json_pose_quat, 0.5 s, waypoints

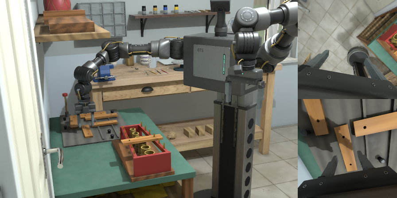R 529 -543 56, 0 -1 -100, -88 47 0, 60. L 499 389 364, 0 0 -100, 0 -100 0, 110. Base. Camera 1559 967 740, -68 -67 -29, -70 72 -3
{"right": {"position": [0.529, -0.543, 0.056], "rotation": [0.001, 0.512, -0.859, 0.003], "gripper": 0.060}, "left": {"position": [0.499, 0.389, 0.364], "rotation": [0.000, 1.000, 0.000, 0.000], "gripper": 0.110}, "base": [0.000, 0.000, 0.000]}

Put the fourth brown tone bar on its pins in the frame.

{"right": {"position": [0.529, -0.542, 0.021], "rotation": [-0.004, 0.516, -0.856, -0.001]}}
